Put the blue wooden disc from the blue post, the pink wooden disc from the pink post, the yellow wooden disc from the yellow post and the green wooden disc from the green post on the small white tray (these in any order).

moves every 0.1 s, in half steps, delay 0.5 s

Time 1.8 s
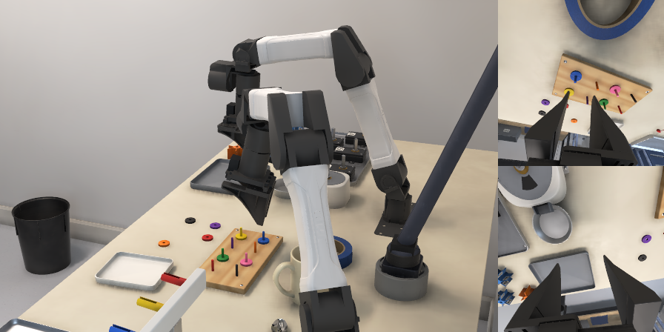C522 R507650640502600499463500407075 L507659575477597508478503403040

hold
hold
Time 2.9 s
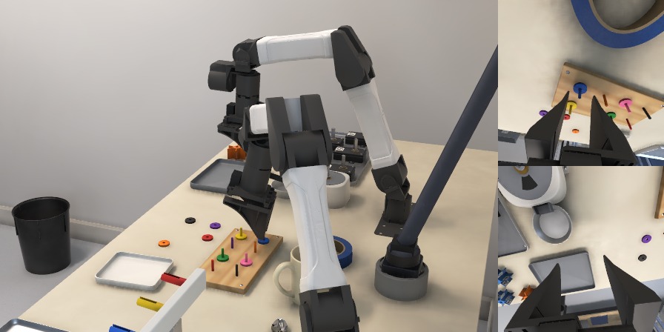C522 R507650639502600499463500407075 L508669577477597508478503402040

hold
hold
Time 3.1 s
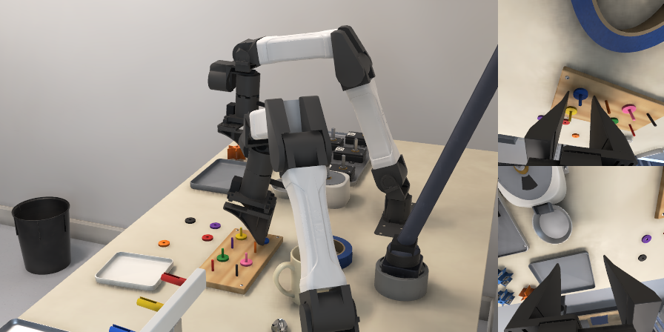C522 R507650640502600499463500407075 L508672577477597508478503402040

L500508498
L500494498498500500495
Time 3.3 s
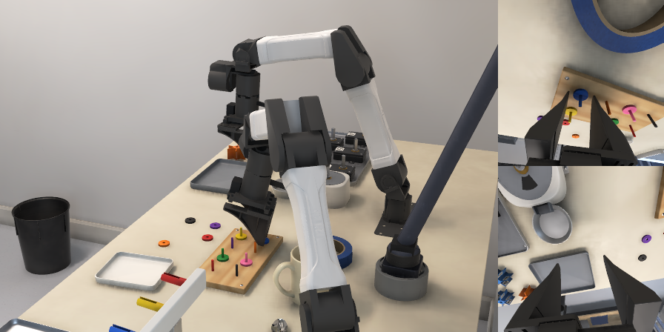C522 R507650640502600499463500407075 L507672577477597508478503402040

L502474498
L504454499
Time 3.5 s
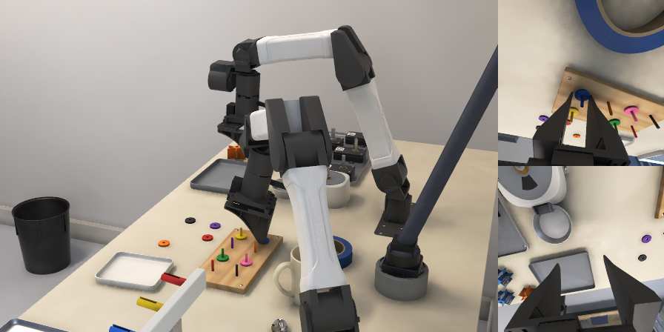C522 R507650640502600499463500407075 L508672578476597509478504403024

L500444498
L491446495
L475454491
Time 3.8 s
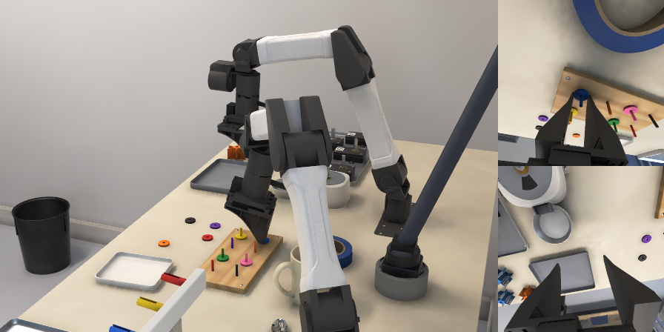C522 R507650640502600499463500407075 L507672578476597509478504402024

L446468483
L417478473
